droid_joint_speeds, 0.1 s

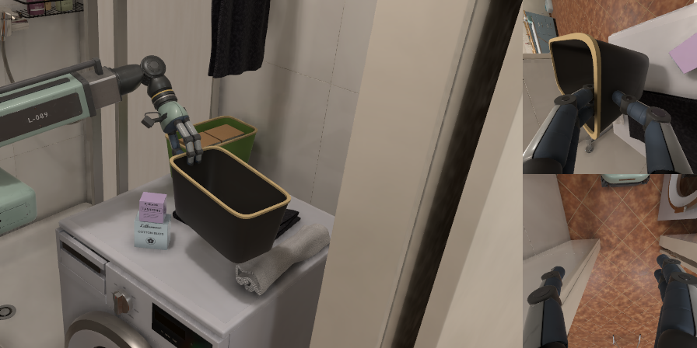R joints 0 103 228 0 -103 -90, 682 -169 232, 0 0 -100, 0 100 0, 126, tips 0 -75 146, 12 74 147, -12 74 147. L joints 76 101 52 47 -94 -79, 343 590 255, 73 -12 -68, -67 11 -74, 3, tips 0 12 144, 12 -9 146, -12 -8 146. Torso joints 673. Camera 1190 -310 895, -51 72 -47, 78 62 10

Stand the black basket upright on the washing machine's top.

[0.00, 0.00, 0.000, 0.00, 0.00, 0.00, 0.00, 0.000, 0.000, 0.000, 0.000, 0.000, 0.000, 0.000, 0.000, 0.000, -0.07, -0.24, 0.054, -0.01, -0.20, -0.50, 1.00, 0.000, 0.000, 0.000, 0.000, 0.000, 0.000, 0.000, 0.000, 0.000, 0.000]
